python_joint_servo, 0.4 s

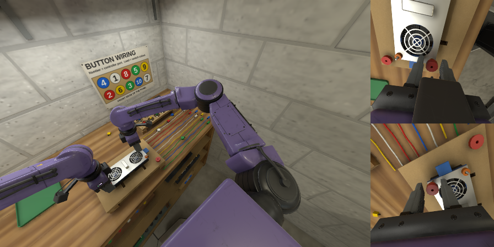R joints 105 24 67 87 -49 -89 1, 536 -83 95, 0 0 -100, -99 13 0, 36. L joints 116 30 58 112 -52 -78 12, 439 87 94, 1 0 -100, -99 -15 -1, 36. Torso joints 772. Base. Camera 112 -51 629, 53 -44 -72, -63 -77 0
right.servo_j([1.826, 0.426, 1.170, 1.515, -0.856, -1.549, 0.017])
right.gripper.move(0.036)
left.servo_j([2.030, 0.530, 1.014, 1.946, -0.911, -1.364, 0.209])
left.gripper.move(0.036)
torso.move(0.772)
base.move(0.000, 0.000, 0.000)

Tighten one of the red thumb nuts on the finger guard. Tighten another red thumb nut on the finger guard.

right.servo_j([1.697, 0.462, 1.341, 1.516, -0.934, -1.690, -0.896])
left.servo_j([2.188, 0.425, 0.843, 1.942, -0.806, -1.184, 1.072])
